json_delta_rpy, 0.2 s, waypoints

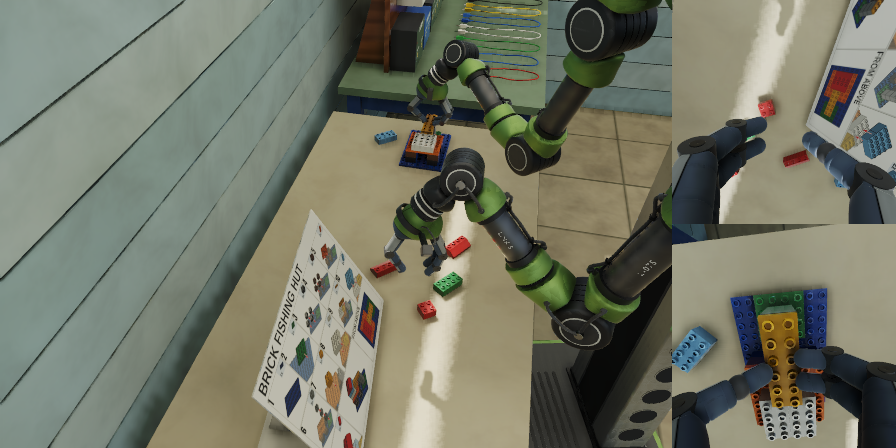R 338 -628 819, -1 1 -100, -96 29 1, 18, tips 0 -18 129, 12 17 130, -12 17 130. L 456 50 919, -1 0 -100, 100 1 -1, 35, tips 0 27 145, 12 -25 147, -12 -25 147. Base. Camera 575 803 1724, 3 -74 -67, -100 -1 -4

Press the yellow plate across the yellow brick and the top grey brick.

{"right": {"position": {"x": 0.7, "y": -2.8, "z": -1.0}, "rotation": {"roll": 0.0, "pitch": 0.1, "yaw": 0.0}, "grip": 0.03, "thumb": {"thumb_x": 0.0, "thumb_y": 6.9, "thumb_z": -3.7}, "index": {"index_x": 0.0, "index_y": -4.3, "index_z": -1.9}, "middle": {"middle_x": 0.0, "middle_y": -4.3, "middle_z": -1.9}}, "left": {"position": {"x": -0.1, "y": -0.4, "z": 0.1}, "thumb": {"thumb_x": 0.0, "thumb_y": 0.6, "thumb_z": -0.1}, "index": {"index_x": 0.0, "index_y": -0.8, "index_z": 0.0}, "middle": {"middle_x": 0.0, "middle_y": -0.1, "middle_z": -0.1}}}
